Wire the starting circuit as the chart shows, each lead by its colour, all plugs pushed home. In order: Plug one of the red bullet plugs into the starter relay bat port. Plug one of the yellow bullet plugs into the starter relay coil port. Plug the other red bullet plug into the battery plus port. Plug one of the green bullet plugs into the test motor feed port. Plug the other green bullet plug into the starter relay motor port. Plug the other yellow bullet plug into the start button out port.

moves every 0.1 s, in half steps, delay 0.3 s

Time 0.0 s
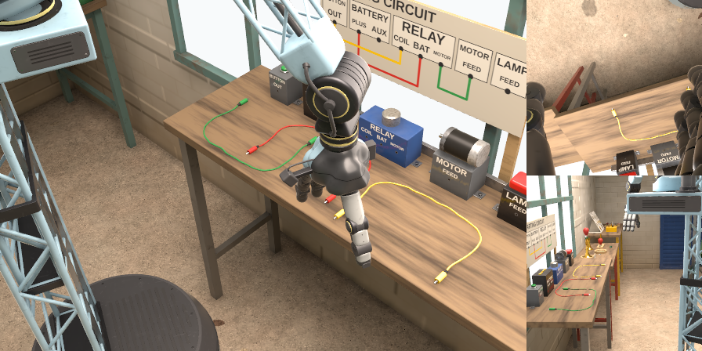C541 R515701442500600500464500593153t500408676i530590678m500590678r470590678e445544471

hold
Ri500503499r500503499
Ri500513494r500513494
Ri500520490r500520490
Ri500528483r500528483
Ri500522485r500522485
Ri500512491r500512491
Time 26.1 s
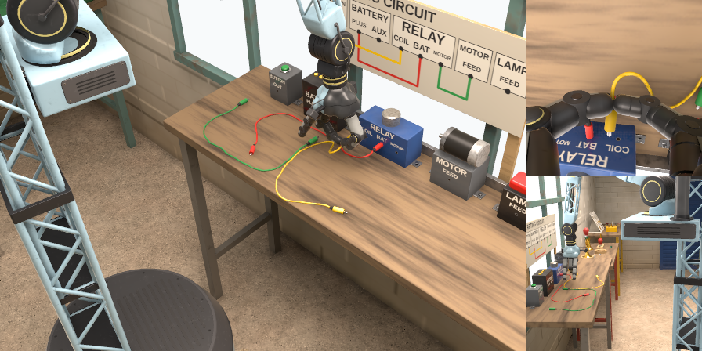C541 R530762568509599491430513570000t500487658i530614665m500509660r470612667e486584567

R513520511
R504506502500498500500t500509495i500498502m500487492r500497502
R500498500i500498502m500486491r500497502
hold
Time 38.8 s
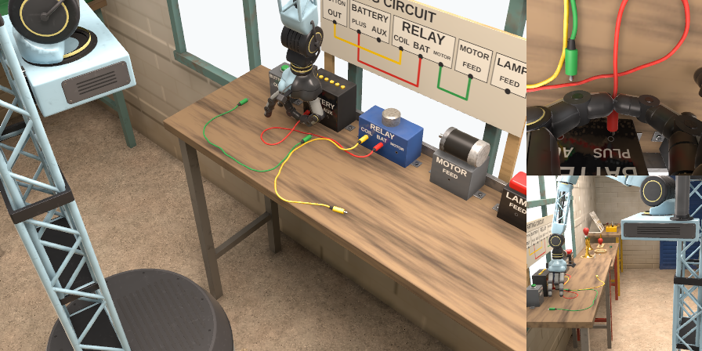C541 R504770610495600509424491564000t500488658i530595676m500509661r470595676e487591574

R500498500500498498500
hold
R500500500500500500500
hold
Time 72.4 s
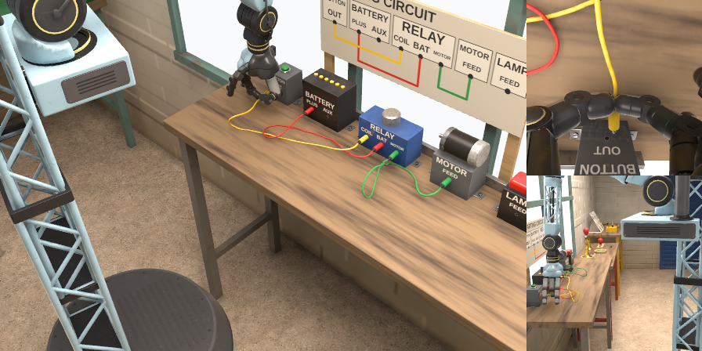C541 R475768633495600507425492566000t500488658i530595676m500509660r470594676e470586608

hold
hold
R510498503
R520498504
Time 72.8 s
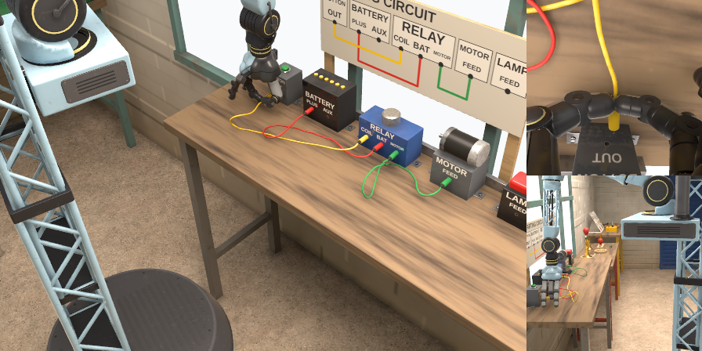C541 R475769634495600507425492565000t500488658i530595676m500509660r470594676e470586608

R523498507502498500500
R517498506
R513498507
R509500509
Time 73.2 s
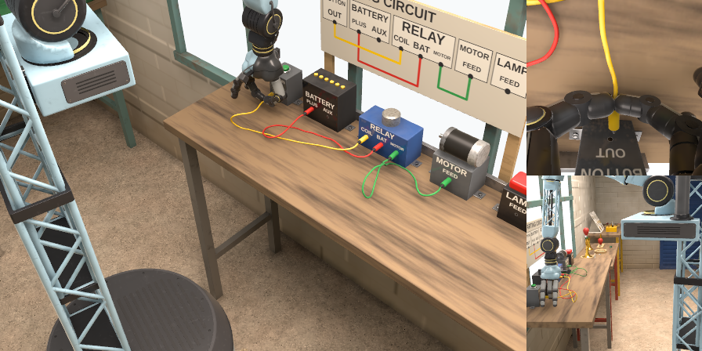C541 R478769635495600508424491565000t500488658i530595676m500509660r470594676e471587606

R505500507
hold
hold
R502498504t500513492m500478486
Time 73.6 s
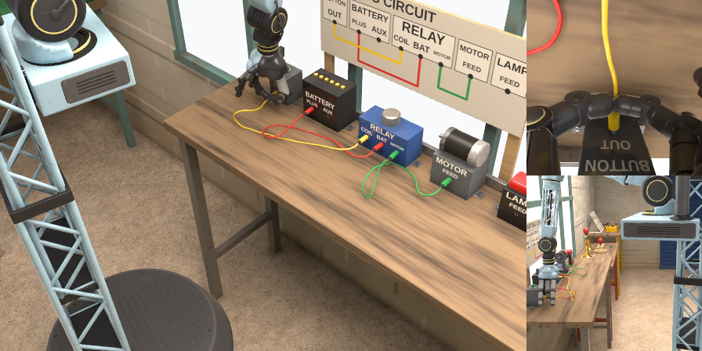C541 R481769636495600508424491565000t500488658i530595676m500509660r470594676e472587605

R501496508t500512493m500481488
R503494512t500511494m500482489
R505492513m500483490
R506494515t500510494m500484490
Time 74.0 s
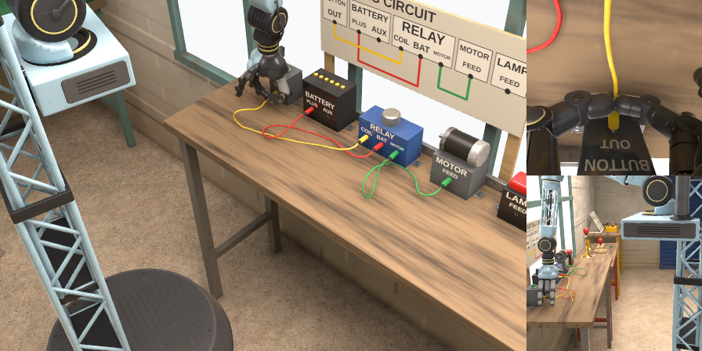C541 R481768636495600508424491565000t500488658i530595676m500509661r470594676e472587606

R510494517m500485490
R512494519
R512496517t500510494m500485491
hold
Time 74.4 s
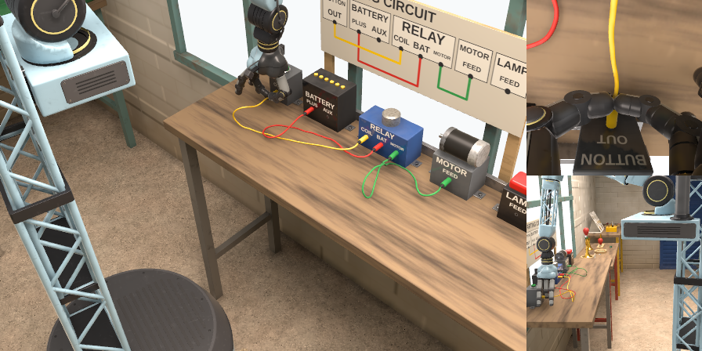C541 R481768638494600507424491565000t500488659i530595676m500509661r470594676e471587606

hold
R507496509m500486491
R506496505
R502498500
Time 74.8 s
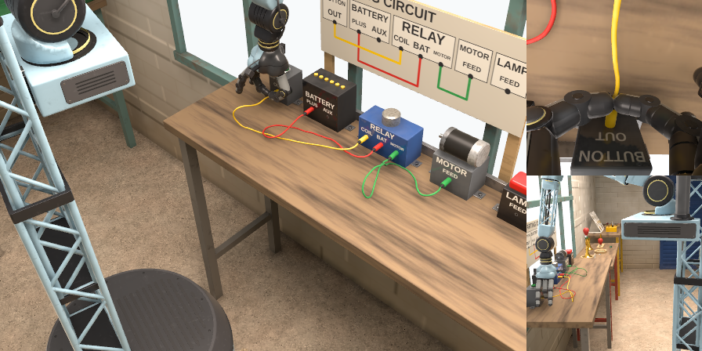C541 R481768639494600507425491565000t500487659i530595676m500509661r470594676e471587607

R498500498
hold
hold
Rt500509494r500501500
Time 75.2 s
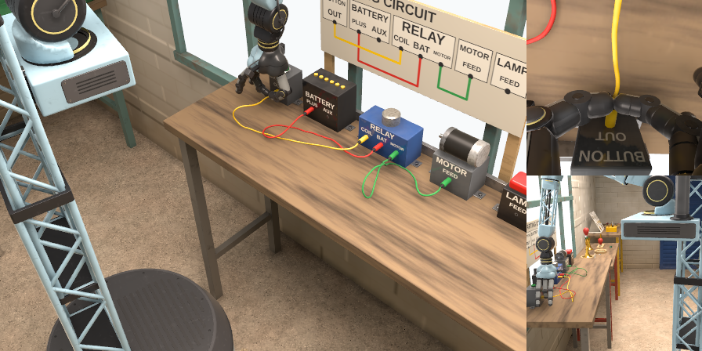C541 R481768638495600508424491565000t500488659i530595676m500509661r470594676e471587606

Rt500504496i500508497m500492494r500508496
Rt500495498i500517491m500504498r500520489
Rt500489500i500522487m500512499r500522487
R498498498t500488501m500514500r500519487
R498494496t500491500i500514489r500512490
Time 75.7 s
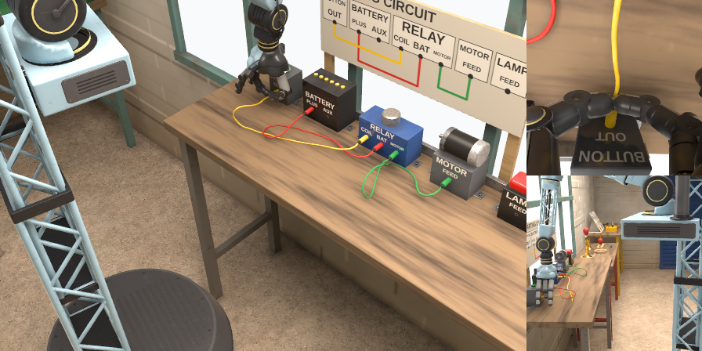C541 R481768639495600508424491565000t500486658i530603673m500509660r470603672e471587607

R495478493t500496499i500509492m500504500r500508493
R487456489t500499499
R478432479
R467420470498498498500t500499500i500501499m500501500
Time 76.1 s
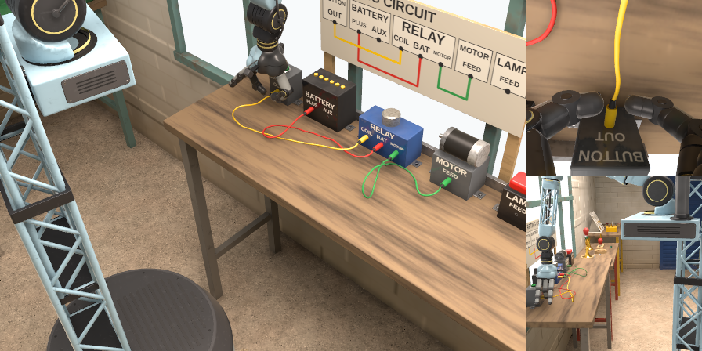C541 R480766638495600508424491565024t500476658i530622659m500522660r470622659e471585606

R454418457494496497500t500496500m500504500
R443420448492496497500t500492500m500508500
R438422443492494497500t500490500m500510500
R438424441494494497500t500488504m500511504
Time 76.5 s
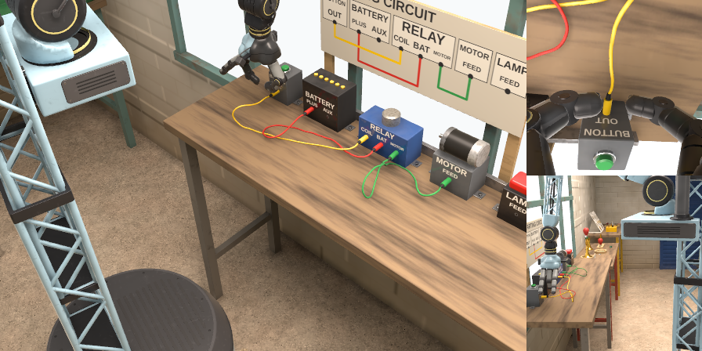C541 R474751632496600507423493564026t500475657i530625657m500523660r470625657e463569602

R440428443494494497500t500488509m500511509
R447436450492496497500t500489513m500512513
R460452463494496497500t500488515m500507512
R474470477t500488510m500510509
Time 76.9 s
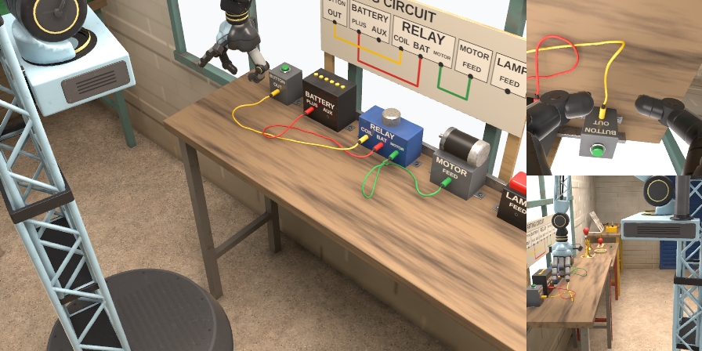C541 R461735620499600503421497561051t500463661i530625657m500536664r470625657e449552599

R487486487t500492506
R496496496498500502500
R500500500
hold
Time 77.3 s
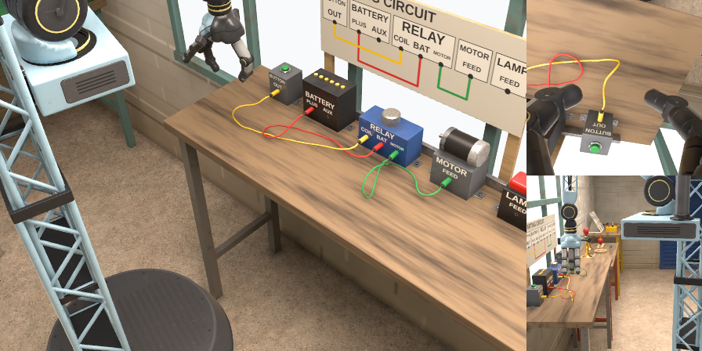C541 R455727614501600501420500559078t500448676i530625657m500549677r470625657e440545597

hold
hold
hold
hold
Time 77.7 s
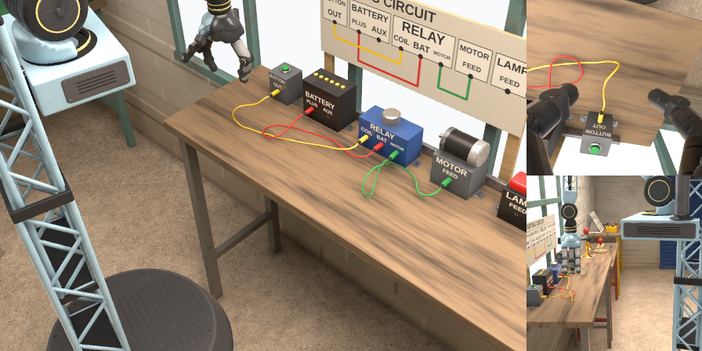C541 R455727614500600500420500559080t500447676i530625657m500550678r470625657e441545597

hold
hold
hold
hold
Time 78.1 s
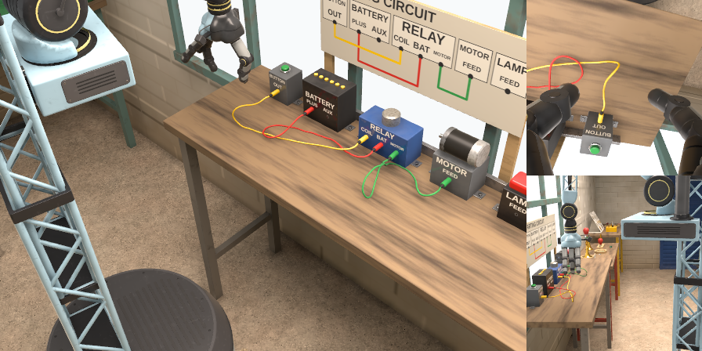C541 R455727614500600500420500559080t500447676i530625657m500550678r470625657e441545597

hold
hold
hold
hold
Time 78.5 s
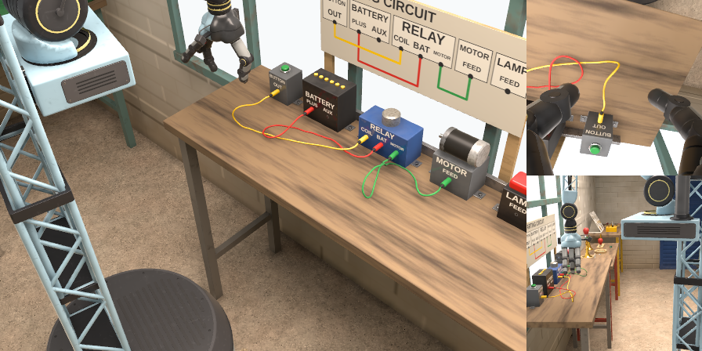C541 R455727614500600500420500559080t500447676i530625657m500550678r470625657e441545597

done
